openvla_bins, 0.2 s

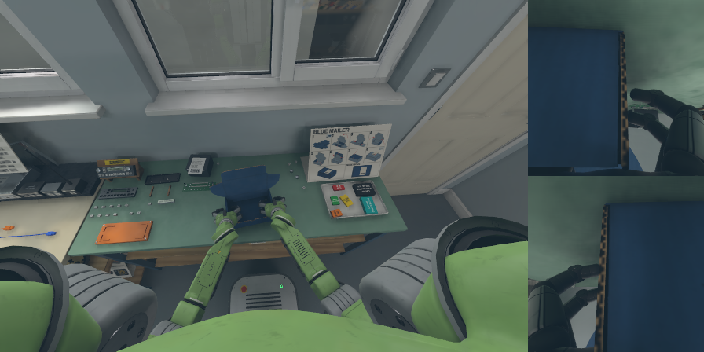R 34 135 912, -16 -19 97, -97 19 -12, 31, tips 19 -25 131, 18 22 129, -18 23 129, -18 -24 130. L -181 176 882, -16 -18 97, -97 19 -13, 34, tips 18 25 130, 18 -25 129, -18 -25 129, -18 23 130. Base. Camera 858, 0 -56 -83

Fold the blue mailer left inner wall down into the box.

129 121 114 113 131 126 89 128 128 128 128 128 128 128 129 128 128 128 128 128 120 113 112 130 125 90 128 128 128 128 129 129 128 129 128 128 128 128 128 128 128
